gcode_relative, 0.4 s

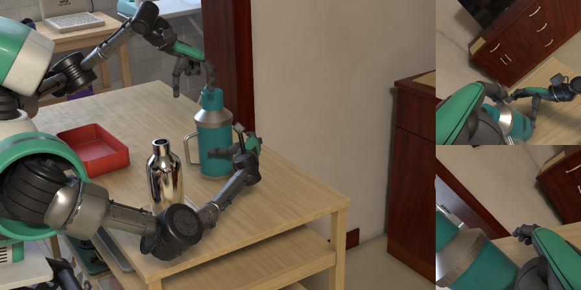R 658 118 116, -16 96 -21, 99 16 0, 96, tips 15 -25 115, 21 118 117, 4 118 118, -13 118 115, -28 114 95. L 541 80 318, -1 0 -100, -100 7 1, 79, tips 15 1 124, 24 -91 126, 6 -93 125, -10 -40 66, -21 -39 60. Base. Camera -106 -1211 834, 43 79 -42, 86 -50 -6

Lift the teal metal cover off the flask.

T1 G91 G1 X-10.4 Y55.2 Z-0.3
T1 M100 (thumb) 0.0 -2.9 -2.3
T1 M100 (index) -0.1 -0.6 -0.4
T1 M100 (middle) 0.1 -0.4 -0.3
T1 M100 (little) -0.5 -2.9 1.6
T2 G91 G1 X49.3 Y22.6 Z-10.2 A0.1 B0.2 C-6.4 S64.5
T2 M100 (thumb) 0.1 -5.5 0.3
T2 M100 (index) -0.1 2.4 0.0
T2 M100 (middle) 0.0 0.6 0.0
T2 M100 (ring) 0.2 0.2 -1.2
T2 M100 (little) 0.7 0.0 0.1
